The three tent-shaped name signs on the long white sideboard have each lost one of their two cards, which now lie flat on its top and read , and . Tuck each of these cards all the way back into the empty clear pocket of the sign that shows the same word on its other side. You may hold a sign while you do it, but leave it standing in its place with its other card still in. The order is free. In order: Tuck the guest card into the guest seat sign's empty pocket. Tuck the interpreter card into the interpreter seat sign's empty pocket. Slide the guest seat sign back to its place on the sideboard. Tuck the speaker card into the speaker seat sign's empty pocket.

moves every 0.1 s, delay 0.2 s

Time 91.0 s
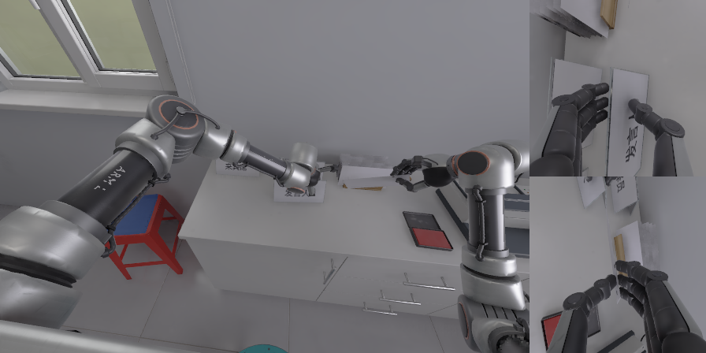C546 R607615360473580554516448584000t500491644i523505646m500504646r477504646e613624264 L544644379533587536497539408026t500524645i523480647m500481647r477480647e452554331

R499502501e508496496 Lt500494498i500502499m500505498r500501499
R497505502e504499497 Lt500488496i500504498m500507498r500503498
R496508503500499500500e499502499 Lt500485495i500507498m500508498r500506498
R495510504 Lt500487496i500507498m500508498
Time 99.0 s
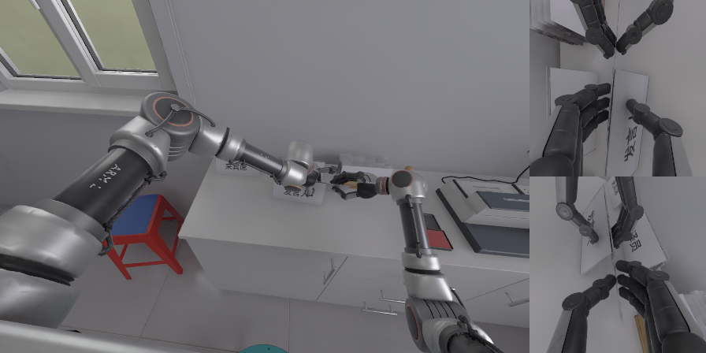C546 R566643376431554549524454585000t500488645i523506646m500506647r477506647e592634266 L543643377537587531486539409021t500521644i523483646m500483647r477482646e450553331

Rt500497500i500506500m500507500r500507500
hold
R501500500
R502500500
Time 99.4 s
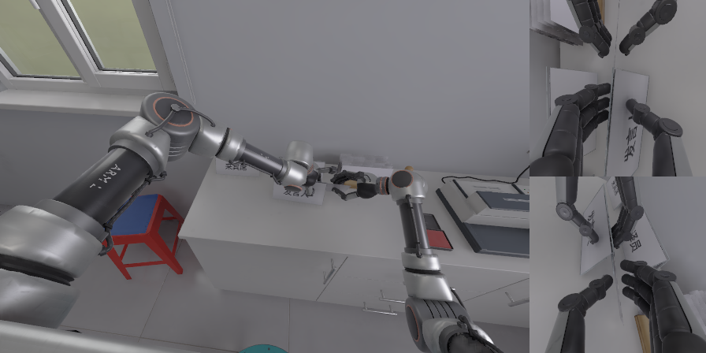C546 R566643376431554549524454585012t500484645i523513646m500514647r477514647e592634266 L543643377537587531486539409021t500521644i523483646m500482647r477482646e450553331

R504501500
R513501498
R523500497
R529501496
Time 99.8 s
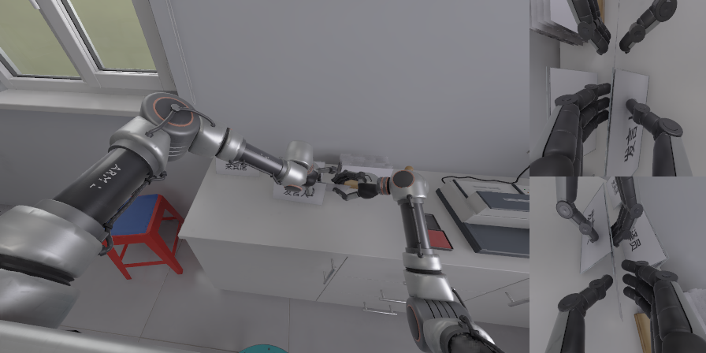C546 R568643376431554549524453585013t500484645i523514646m500515647r477515647e592634266 L543643377537587531486539409021t500521644i523483646m500482647r477482646e450553331

R529504495
R521511495
R511518496
R502520497
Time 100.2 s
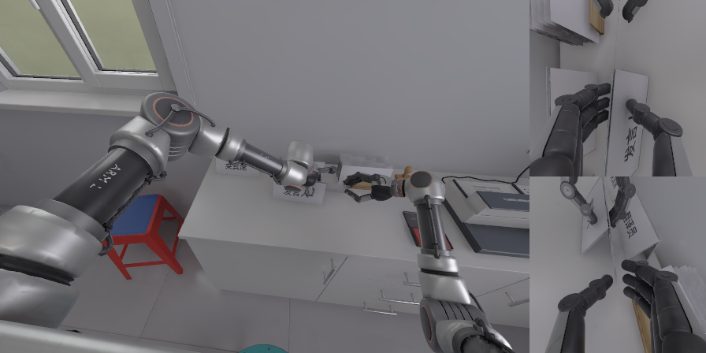C546 R580644374431554549524453585013t500484645i523514646m500515647r477515647e598632265 L543643377537587531486539409021t500521644i523483646m500482647r477482646e450553331

R495518498
R488512500
R482506501i500499500 Lt500490497i500506498m500508498r500508498
R477502503i500498500
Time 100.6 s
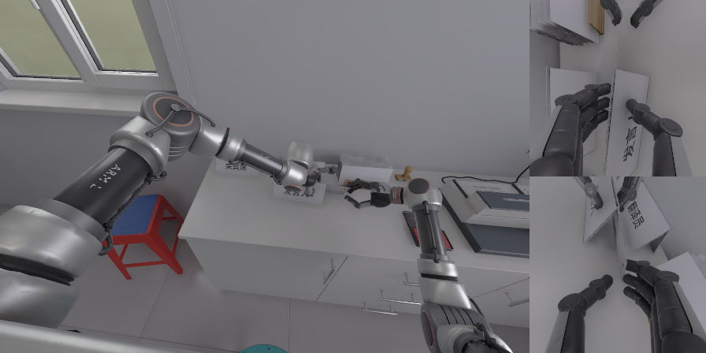C546 R580652373431554549524453585014t500484645i523516647m500516647r477515647e598633263 L543643377537587531485539409021t500521644i523483646m500483647r477481646e450553331

R475501503
R476501503i500497500m500498499
R477501503
R481500502i500496499
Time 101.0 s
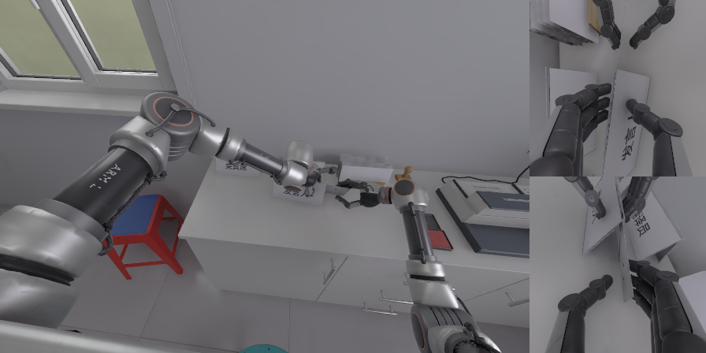C546 R571653374431554549524453585015t500484645i523517647m500516647r477516647e594635263 L543643377537587531485539409021t500521644i523484646m500483647r477481647e450553331

R486500501i500495499m500497499
R490501500i500495498
R493501500r500498500
R495502500i500494498m500496499
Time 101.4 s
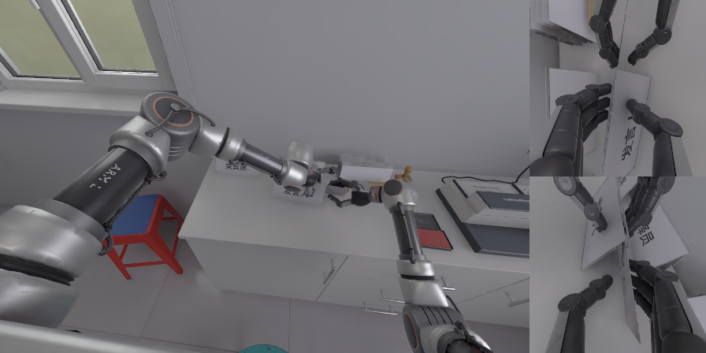C546 R564653375432554549524453585015t500484645i523517648m500516647r477516647e590636263 L543643377537587531485539409021t500521644i523484646m500483647r477481647e450553331

Rr500498499
Ri500494498
R498501499m500496499r500498499
Rt500497499i500496498m500499499r500501499
R499500500t500492500i500503499m500505500r500507500
R499499501t500491500i500505499m500508500r500510500
R501498502i500505499m500508499r500508500
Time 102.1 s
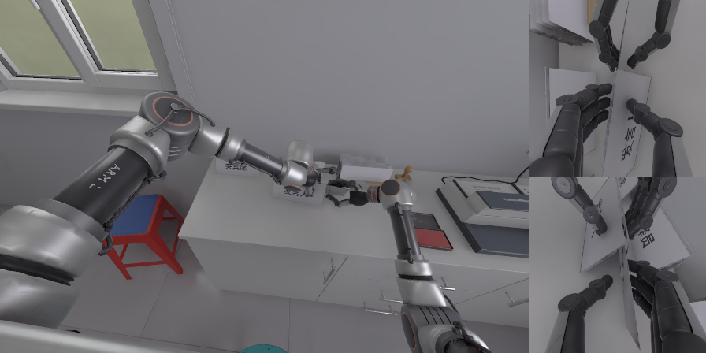C546 R563653375432554549524453585015t500483645i523516647m500516647r477515646e589636263 L543643377537588531485539409021t500521644i523484646m500483647r477481647e450553331

R502497503i500504499m500505500r500503500
R503496503i500503500m500502500
R502496503i500502501
R502497502
